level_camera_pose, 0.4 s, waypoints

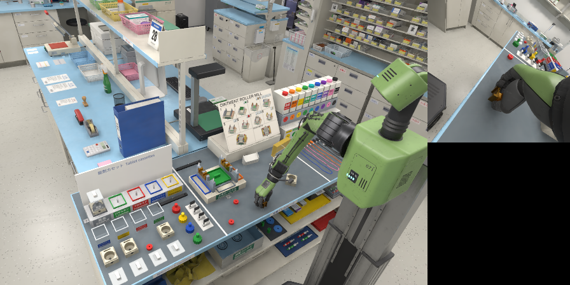R 321 1194 1127, 2 100 -2, -81 1 -58, 22, tips 15 28 124, 24 65 126, 6 65 125, -10 41 65. Base. Camera 1209, 3 58 81, 100 -5 0
R580799532502600498419501442022t500500500i500500500m500500500r500500500 B500500500

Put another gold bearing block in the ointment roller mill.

R580799532503600498419501442005t502519494i498488497m499490497r500500496
